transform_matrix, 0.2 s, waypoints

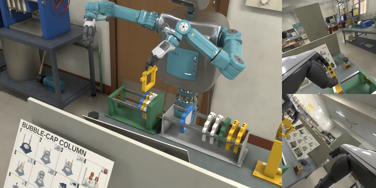R 560 -325 351, 42 23 -88, 77 42 48, 96, tips 15 -12 123, 21 106 124, 4 106 125. L 545 25 323, 8 -41 -91, -100 -4 -7, 24, tips 16 -20 125, 15 -74 125, 6 -45 63. Base. Camera 1632 666 961, -72 -45 -53, -55 84 2
right matrix: -0.481 0.770 0.419 0.560 0.877 0.422 0.231 -0.325 0.001 0.479 -0.878 0.351; gripper: 0.096; thumb: 0.015 -0.012 0.123; index: 0.021 0.106 0.124; middle: 0.004 0.106 0.125
left matrix: 0.007 -0.997 0.080 0.545 -0.913 -0.039 -0.406 0.025 0.407 -0.070 -0.910 0.323; gripper: 0.024; thumb: 0.016 -0.020 0.125; index: 0.015 -0.074 0.125; middle: 0.006 -0.045 0.063
base: 0.000 0.000 0.000

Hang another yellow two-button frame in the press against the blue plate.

right matrix: -0.482 0.770 0.419 0.560 0.876 0.422 0.232 -0.325 0.002 0.479 -0.878 0.352
left matrix: 0.006 -0.997 0.083 0.546 -0.912 -0.039 -0.409 -0.009 0.411 -0.074 -0.909 0.302; gripper: 0.010; thumb: 0.017 -0.033 0.123; index: 0.016 -0.062 0.123; middle: 0.006 -0.045 0.062
